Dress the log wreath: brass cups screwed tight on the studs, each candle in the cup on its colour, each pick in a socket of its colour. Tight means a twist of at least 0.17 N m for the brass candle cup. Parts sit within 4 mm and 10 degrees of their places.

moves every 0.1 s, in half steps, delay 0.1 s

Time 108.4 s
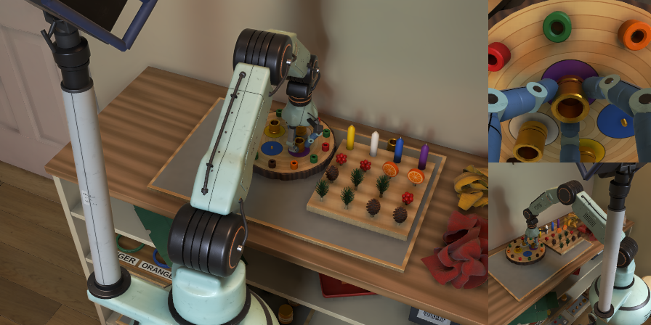C543 R527798592500600500401500514025t500480646i519510646m482511646e502683527

R500500500500610500500m512492494
R500498500500610500500
R500498500500610500500
R502500500502610500500
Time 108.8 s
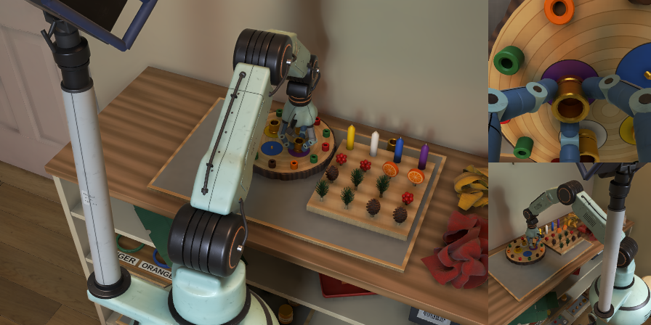C543 R527798592500600500444501583025t500480646i519510646m482511646e502683527

R500500500502610500500
R500500500500612502500
R500500500500610502500
R500500500502610500500
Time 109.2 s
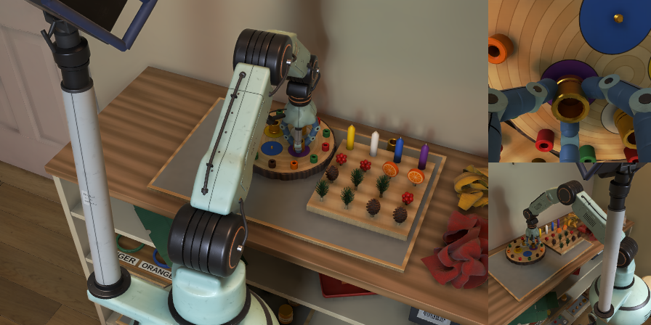C543 R527799592500600499524500597025t500480646i519510646m482511646e502683527

R500500500502612500500
R502500500500610502500
R502500500500610502500
R500500500500608500500
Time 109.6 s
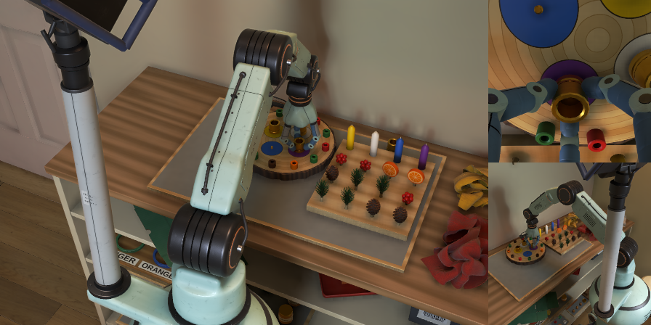C543 R527799592500600500588500547025t500480646i519510646m482510646e503683527

R500500500500610500500
R500500500500610500500
R500500500500610500500
R500500500502610500500
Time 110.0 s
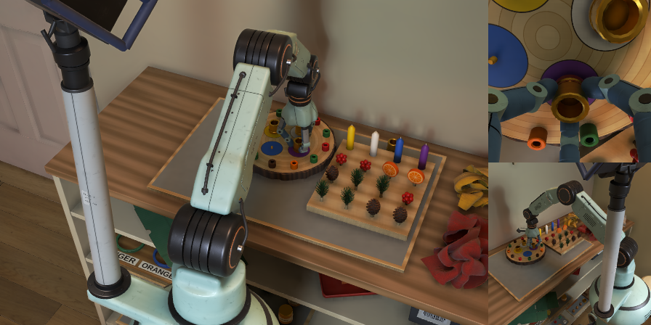C543 R527799592500600500594500466025t500480646i519510646m482510646e502683527

R502500500502610500500
R502500500500610500500
R500500500500610500500
R500500500500608500500
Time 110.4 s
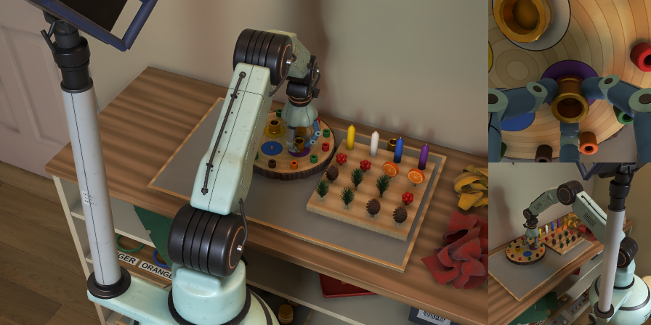C543 R527799592500600500539500408025t500480646i518510646m482510646e503683527

R500500500500586500500
R500500500500556500500
R500500500500530500500t500509496i488495495m509493495
Rt500507497i490496496m507494496
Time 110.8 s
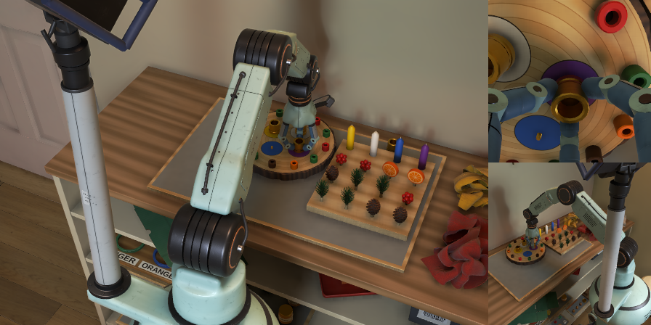C543 R527799592500600500483500401025t500480646i518510646m482510646e502683527

hold
R500500500500500500500
Rt500505498i493496497m506496497
R500500500500498500500t500502499i498499499m502499499
R500500500500494500500t500499500i501501500m499500500
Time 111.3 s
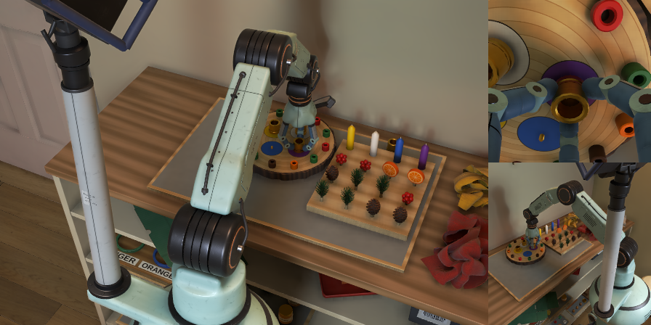C543 R527799592500600500481500402026t500480646i518510646m481510646e502683527

R500500500500482500500t500497500i503502500m497501500
R500500500500468500500t500496500i503502500m497502500
R500500500500458500500
R500500500500450500500t500497500i502501500
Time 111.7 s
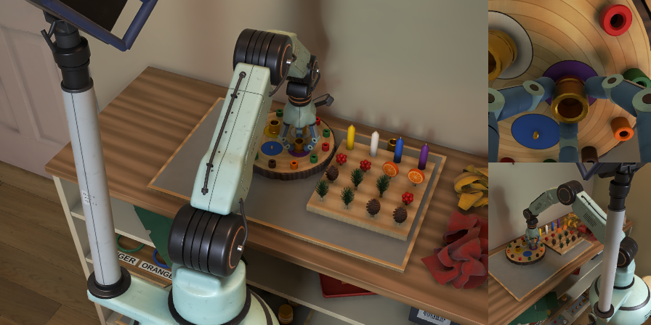C543 R527799592500600500495500400032t500477646i521512646m479511646e502683527

R500500500500426500500
R500500500500404500500
R500500500500394498500
R500500500500390498500
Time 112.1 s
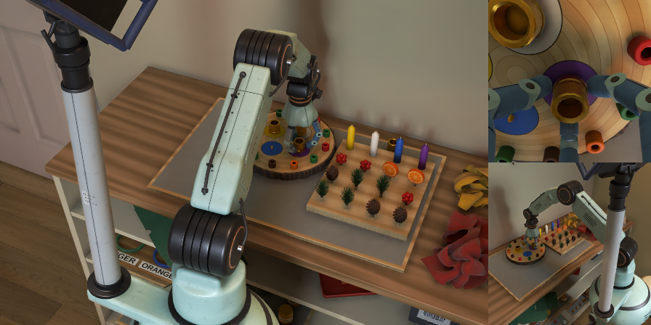C543 R527799592500600500548500412036t500474646i523513646m477512646e503683527

R500500500498390500500
R500500500498390500500
R500500500500390500500
R500500500500392500500
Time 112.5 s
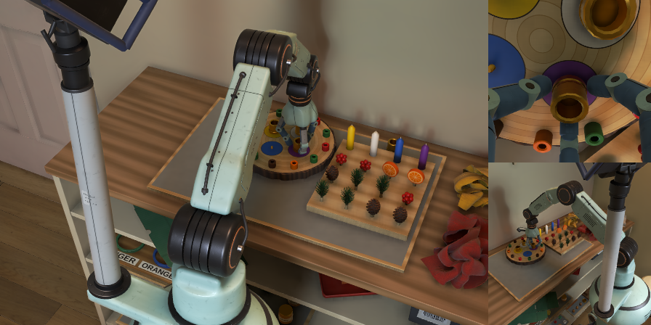C543 R527799592500600500594500467036t500474646i523513646m477513646e502683528

R500500500500390500500
R500500500500388500500
R500500500500390498500
R500500500500390498500
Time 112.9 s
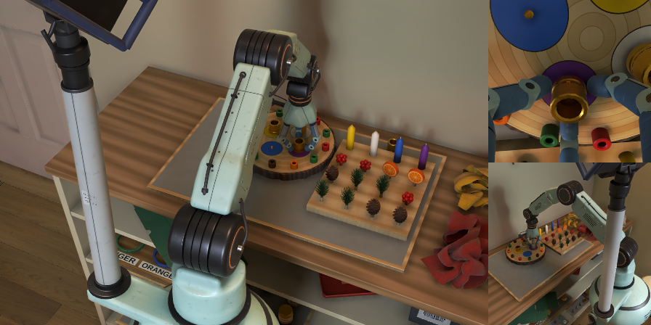C543 R527799592500600500588500547036t500474646i523513646m477513646e503683527

R500500500500388500500
R500500500498388500500
R500500500498390498500
R500500500500390500500
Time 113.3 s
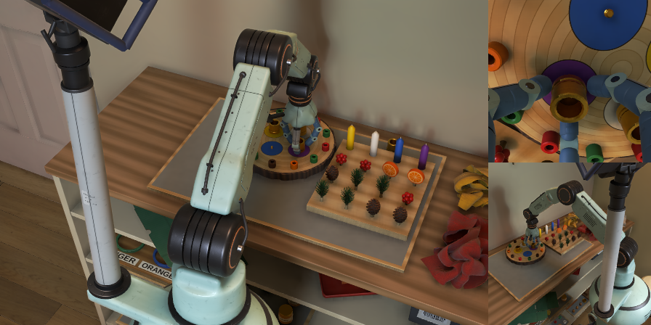C543 R527799592500600500514500599036t500474646i523513646m477513646e502683527

R500500500500390500500
R502500500500390498500
R500500500500390498500
R500500500500390500500
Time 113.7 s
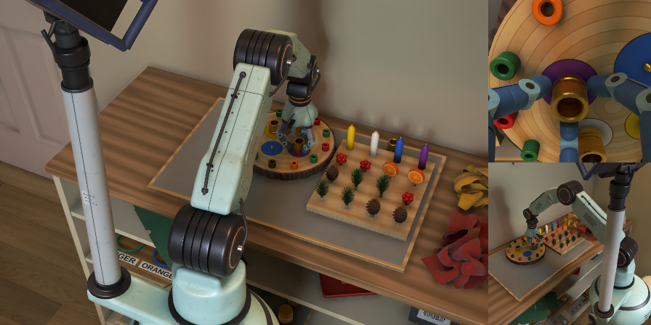C543 R527799592500600500436500577036t500474646i523513646m477513646e502683527

R500500500498388500500
R500500500498390498500
R500500500500390498500
R500500500500392500500
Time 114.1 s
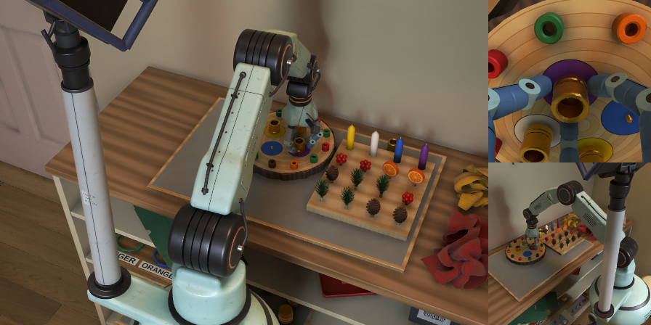C543 R527799592500600500400500503036t500474646i523513646m477513646e502683528

R500500500500390500500
R500500500500392500500
R500500500500418500500
R500500500500444500500
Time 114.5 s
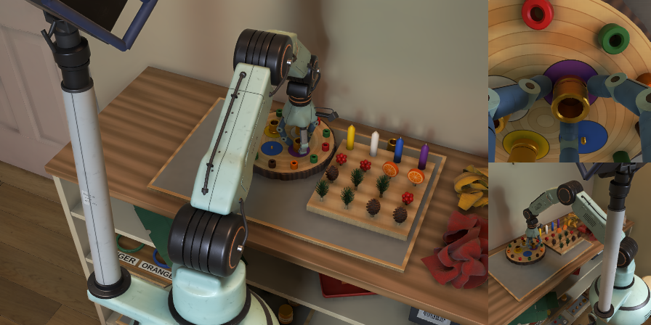C543 R527799592500600500430500429036t500474646i523513646m477513646e503683527

R500500500500470498500
hold
hold
R500500500500502500500t500504500i496498500m503499500
